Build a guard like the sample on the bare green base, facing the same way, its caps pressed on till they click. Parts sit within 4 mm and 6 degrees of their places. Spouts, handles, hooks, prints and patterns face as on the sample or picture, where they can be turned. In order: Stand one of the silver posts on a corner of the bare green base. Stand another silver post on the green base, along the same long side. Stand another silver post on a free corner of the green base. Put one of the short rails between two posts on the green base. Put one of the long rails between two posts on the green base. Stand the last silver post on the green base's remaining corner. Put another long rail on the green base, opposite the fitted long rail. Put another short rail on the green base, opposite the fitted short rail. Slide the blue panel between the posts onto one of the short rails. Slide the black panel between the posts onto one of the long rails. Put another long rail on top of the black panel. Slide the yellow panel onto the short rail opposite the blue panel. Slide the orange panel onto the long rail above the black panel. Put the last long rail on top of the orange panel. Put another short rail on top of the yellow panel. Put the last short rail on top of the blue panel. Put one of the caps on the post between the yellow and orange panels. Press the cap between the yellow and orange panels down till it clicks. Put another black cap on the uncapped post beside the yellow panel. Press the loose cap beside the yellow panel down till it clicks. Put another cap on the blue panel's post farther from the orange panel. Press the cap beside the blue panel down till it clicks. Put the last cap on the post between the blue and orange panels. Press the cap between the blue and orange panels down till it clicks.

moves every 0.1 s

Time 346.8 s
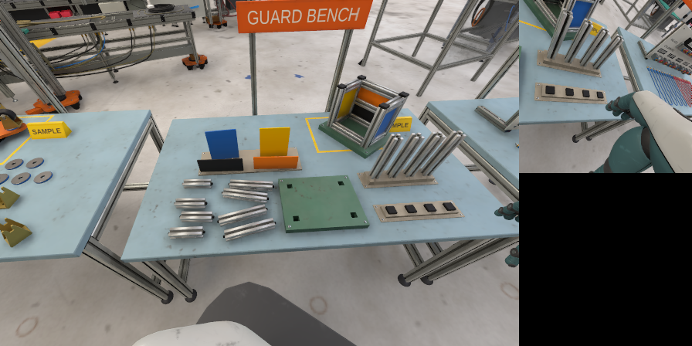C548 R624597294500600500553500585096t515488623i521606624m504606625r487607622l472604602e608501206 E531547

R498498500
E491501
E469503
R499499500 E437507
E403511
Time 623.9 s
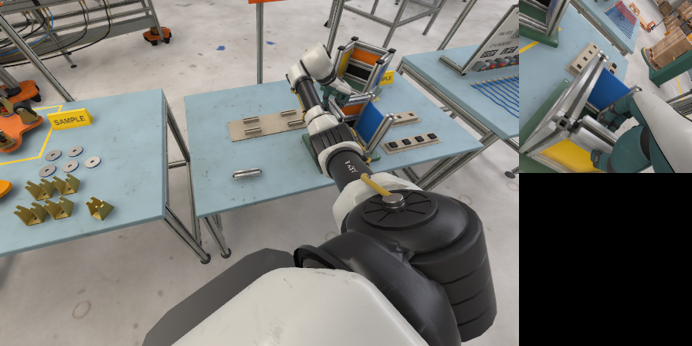C555 R570624414506600494597496524022t515526624i524562625m506562625r490543556l478542550e542588329 E465555

R500508498
R500508498
R500508498t502518496i498492498
R500507498
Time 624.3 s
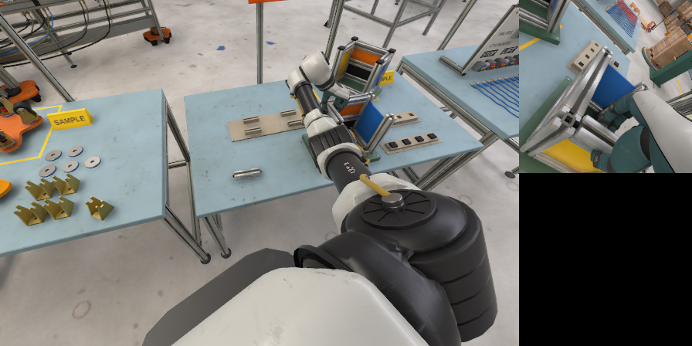C555 R570628414506600494597496524022t515525624i524562625m506562625r490543556l478542550e542589329 E465555

R500506498
R500505498
R500503497
hold
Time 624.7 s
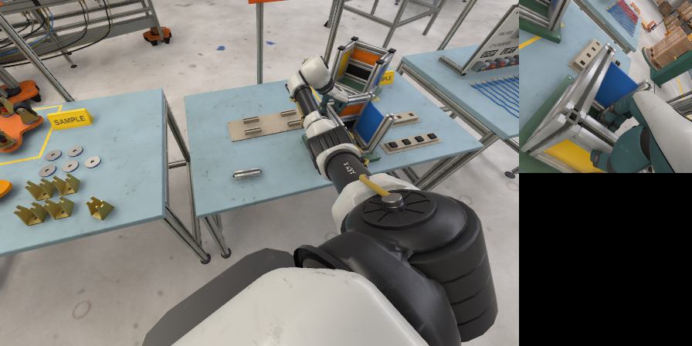C555 R570631414506600495597496524022t515525624i524562625m506562625r490543556l478542550e541589329 E465555

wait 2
R499499498t501509498i499496499m500494497
Rt501500500i500499500m500499500
R499498498t500498500i500502500m500502500
Rt500496500i500504500m500505500
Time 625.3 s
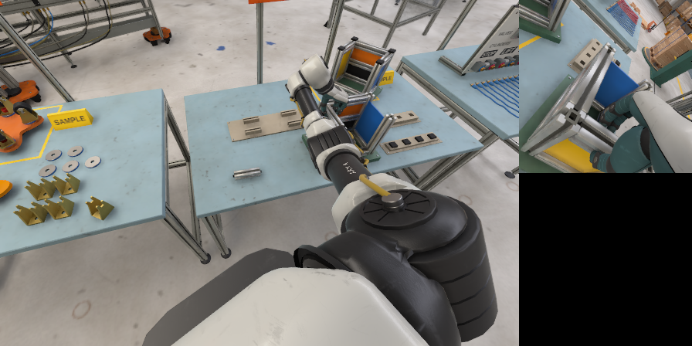C555 R570631414506600495597496524025t515523624i524563626m507563626r490543556l478542550e541589329 E465555

Rt500491500i500513500m500513500r500499502l500499501
Rt500490500i500514500m500513500r500497503l501498505
Rt500496500i500509500m500508500r500498506l500498504
Rt500501500i500502500r500499504l501498506
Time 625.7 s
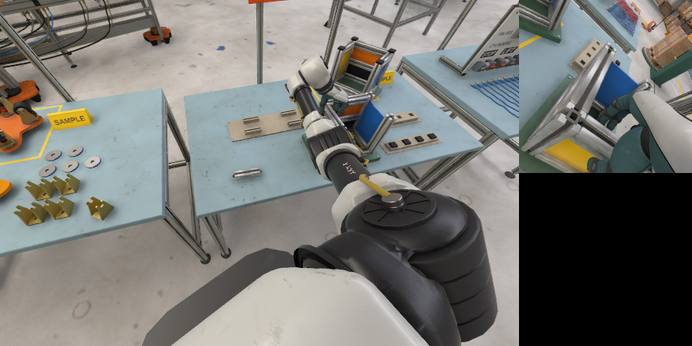C555 R570631414506600494597496524047t515515624i524577626m507576626r490540559l478540554e541589329 E465555

hold
R500495498r500500502l501500504
R500491498r500500502l500500502
R500483498r500500502
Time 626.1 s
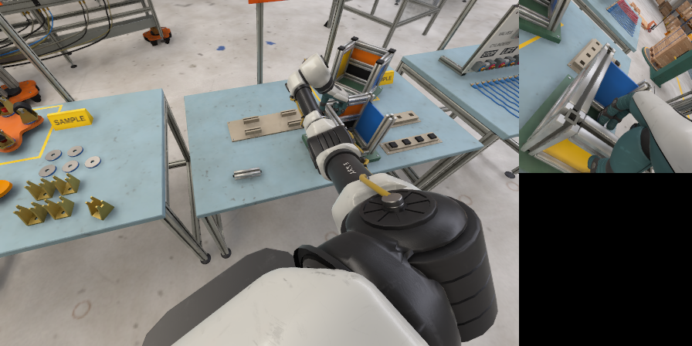C555 R570630414506600494597496524044t515517625i524576626m507577625r490540563l479539559e541589329 E465555

R500476498r500500502
R498472497500499500500r500500502
R494473495500497500500r500500502
R487482492500494501500
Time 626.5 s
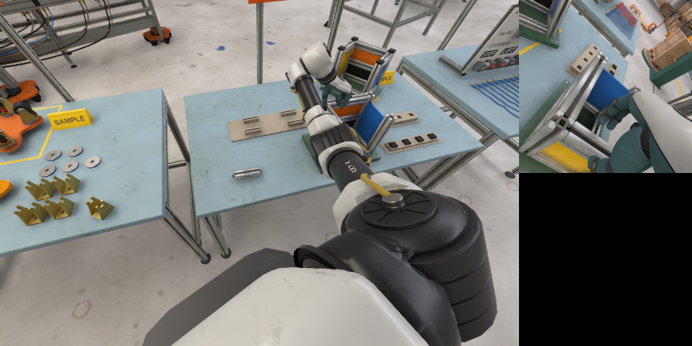C555 R569621413506600495597496526044t515517625i524576626m507577625r490540565l478539559e543588329 E465555

R480495490500491501500
R472507487500487501500
R466515484500483501500
R463518482500482501500
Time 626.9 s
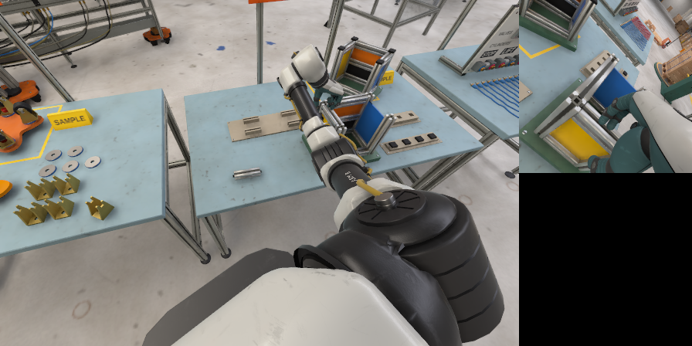C555 R559622409505600496591497542044t515517625i524576626m507577625r490540566l478539559e545596323 E465555

R461520482500481501500
R461519482500481501500
R461520482500480502500
R462519483500481502500
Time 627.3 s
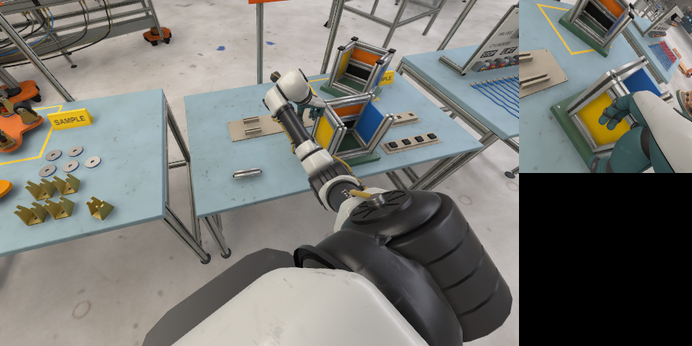C555 R543631403505600497576498565044t515517625i524576626m507577625r490540566l478539559e544607314 E465555

R462519483500481501500
R462519483500481501500
R461519482500481501500
R461519482500481502500
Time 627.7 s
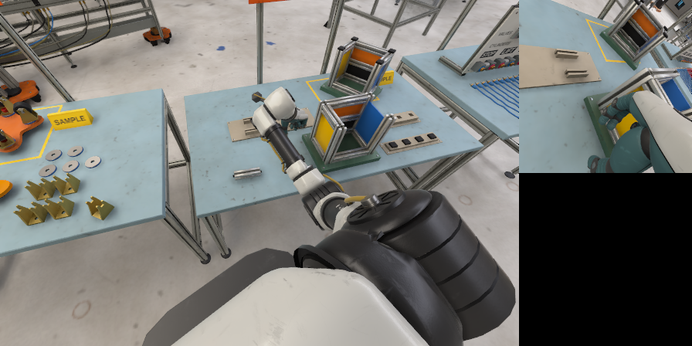C555 R528640396504600498556499583044t515517625i524576626m507577625r490540566l478539559e540615304 E465555

R461519483500481502500
R462520483500481501500
R461520483500481501500
R462519483500481502500
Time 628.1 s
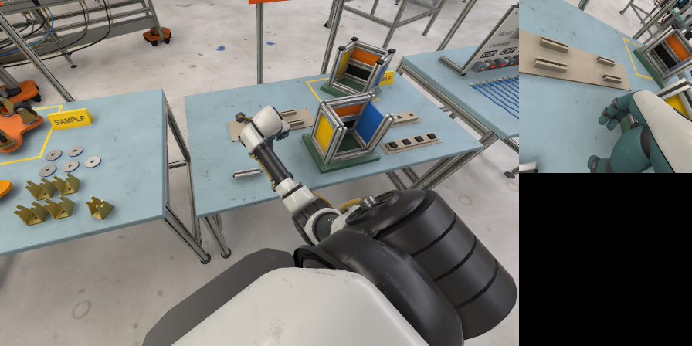C555 R512648390503600499532500595044t515517625i524576626m507577625r490540566l478539559e534620295 E465555

R462519483500481502500
R462519483500481501500
R461520482500481501500
R462520483500482502500
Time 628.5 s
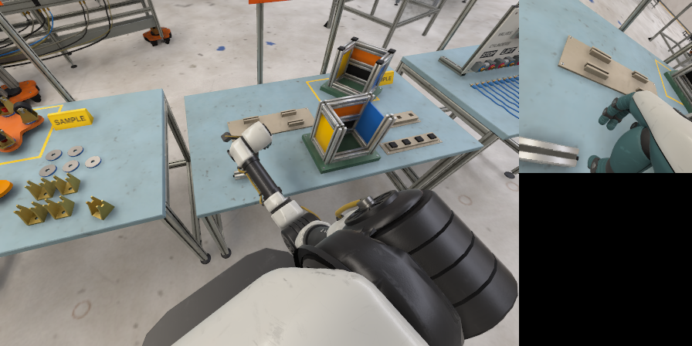C555 R496657383502600499505501600044t515517625i524576626m507577625r490540566l478539559e527623287 E465555

R465519484500483502500
R471520487501485501500
R479524490501489501500
R487524494500494501500
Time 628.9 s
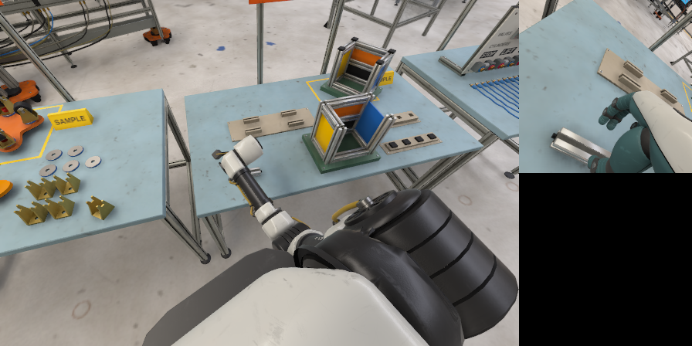C555 R484666379500600500485500599044t515517625i524576626m507577625r490540566l478539559e522624282 E465555

R494518497
R498510499
hold
R500500498500500500500
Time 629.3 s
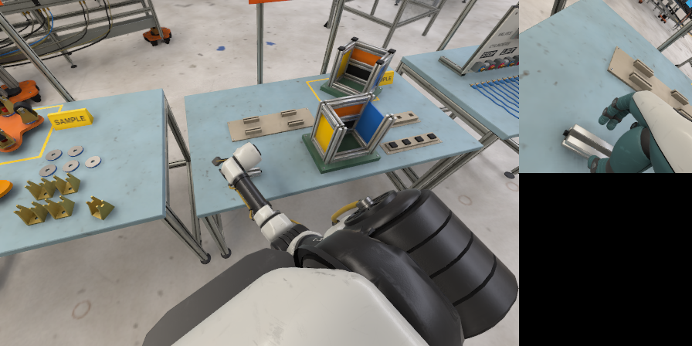C555 R483672378500600500483500598044t515517625i524576626m507577625r490540566l478539559e521624282 E465555

hold
hold
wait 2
R499498500
R499498501
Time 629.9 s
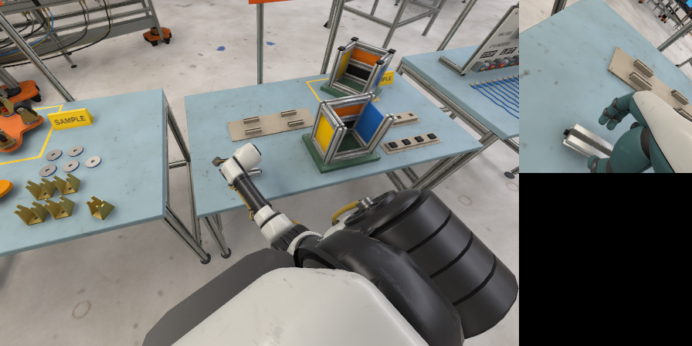C555 R483672378500600500483500598044t515517625i524576626m507577625r490540566l478539559e521624282 E465555

hold
hold
hold
R501503499500499500500
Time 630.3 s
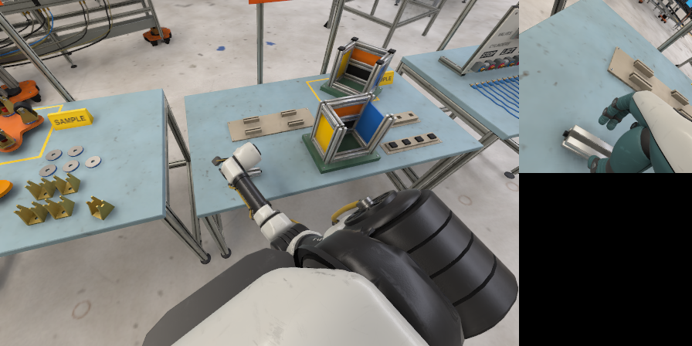C555 R483672378500600500483500598044t515517625i524576626m507577625r490540566l478539559e521624282 E465555

R501509498500498500500
R501517498500498500500
R500520499
R500517499
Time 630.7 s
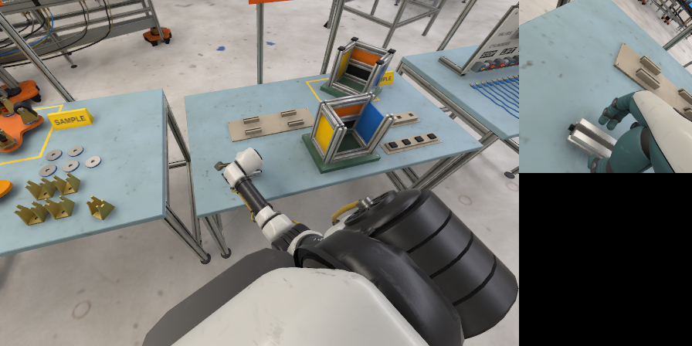C555 R483679378500600499480501598044t515517625i524576626m507577625r490540566l478539559e521624282 E465555

R500512499
R499506499
hold
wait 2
Rt500505500i500494500m500495500
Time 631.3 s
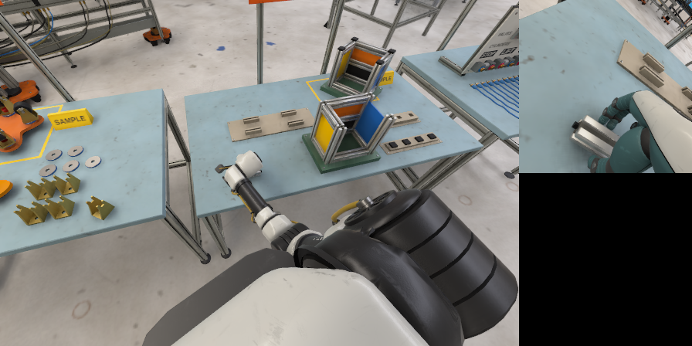C555 R483682378500600500480500598044t515517625i524576626m507577625r490540566l478539559e521624282 E465555

hold
Rt500505500i500494500m500495500
Rt500505500i500494500m500494500
Ri500494500m500495500
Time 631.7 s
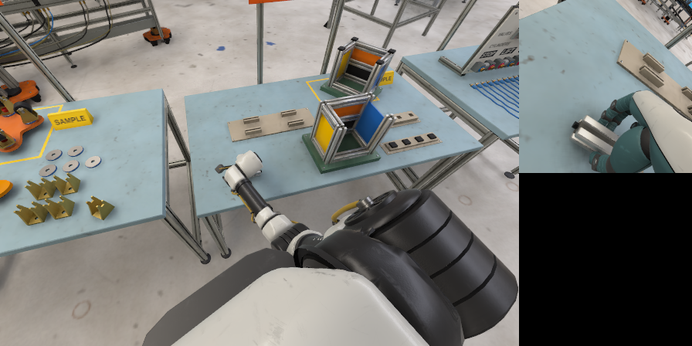C555 R483682378500600500480500598031t515523625i524569626m507570626r490540566l478539559e521624282 E465555

Rt500504500i500494500m500494500
Rt500505500i500494500m500494500
Rt499500500i500499500m500494500
Rt500503499i500497499m500499499
